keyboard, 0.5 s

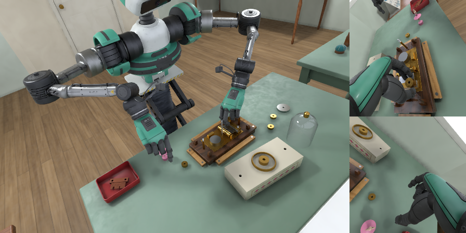R -127 526 458, -1 100 0, 57 0 -82, 54, tips 15 0 125, 15 94 125, 6 43 74, -10 40 66, -22 39 60. L 128 610 664, 1 100 0, 61 -1 79, 27, tips 15 -26 124, 24 -68 126, 6 -68 125, -10 -40 64, -21 -39 58. Base. Camera 674, -11 64 76, 99 16 0

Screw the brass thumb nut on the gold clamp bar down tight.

L> d1 q47 x1 ring 0 -1 2 little 0 0 1
